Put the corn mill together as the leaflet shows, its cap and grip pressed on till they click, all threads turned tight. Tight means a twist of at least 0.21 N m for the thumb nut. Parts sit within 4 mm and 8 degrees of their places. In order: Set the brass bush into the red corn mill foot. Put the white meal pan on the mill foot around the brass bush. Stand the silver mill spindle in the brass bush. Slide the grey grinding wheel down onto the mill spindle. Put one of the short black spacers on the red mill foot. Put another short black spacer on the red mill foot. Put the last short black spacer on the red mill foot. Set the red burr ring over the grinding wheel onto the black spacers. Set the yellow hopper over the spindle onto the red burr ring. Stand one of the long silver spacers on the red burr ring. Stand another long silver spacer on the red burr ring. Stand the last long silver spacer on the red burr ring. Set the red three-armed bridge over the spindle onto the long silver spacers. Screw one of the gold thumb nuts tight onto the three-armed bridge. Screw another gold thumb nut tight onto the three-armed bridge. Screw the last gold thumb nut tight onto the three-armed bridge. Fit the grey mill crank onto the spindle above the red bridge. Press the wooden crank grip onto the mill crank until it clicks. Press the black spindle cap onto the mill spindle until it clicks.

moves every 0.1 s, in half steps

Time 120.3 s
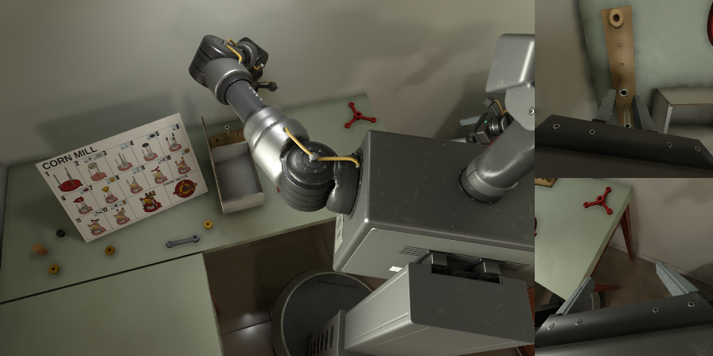C560 R673751444452579539562500578108e731666367 L493758462500600500501500400030e477651416

hold
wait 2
L500516500
L500532500
L500540500
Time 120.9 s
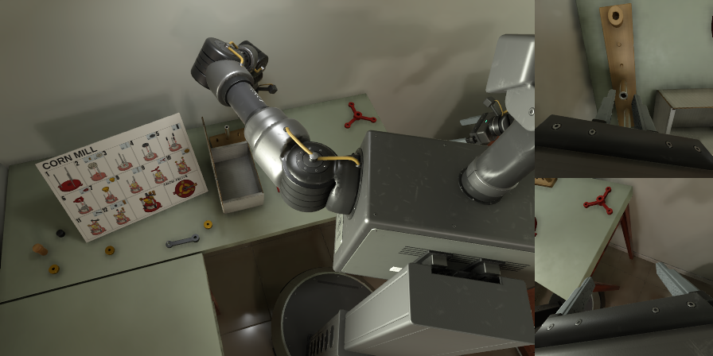C560 R673751444452579539562500578108e731666367 L493762462500600500501500400030e478653416

L500532502
L498528500
L500524500
L500516498
